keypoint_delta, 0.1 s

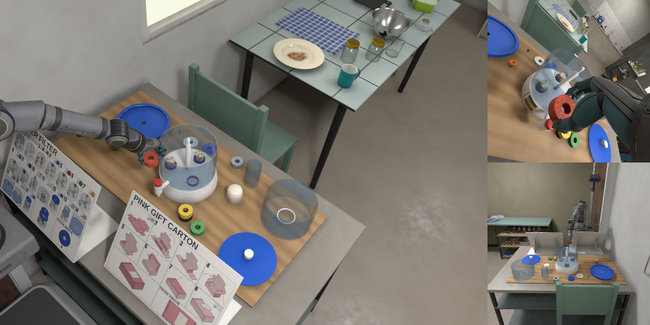R -182 1094 943, -1 100 0, 80 0 60, 44, tips 11 10 105, 20 66 105, 5 66 106. Base. Camera 1317, 9 75 66, 99 -11 0

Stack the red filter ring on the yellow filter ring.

R558498465507500523498499475t500512499i499494499m500494499
